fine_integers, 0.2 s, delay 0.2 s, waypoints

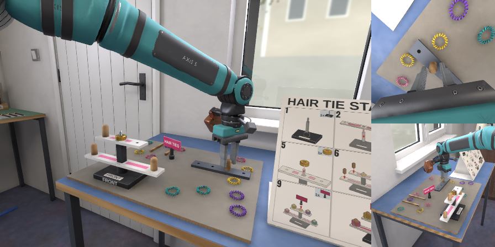R 703 -461 806, 0 0 -100, -82 57 0, 33. Camera 124 -531 1059, 91 35 -23, 36 -93 3
70347,-46060,80606,-14539,27804,-14,3251

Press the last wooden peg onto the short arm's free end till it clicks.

70347,-46061,80606,-14538,27802,-13,0
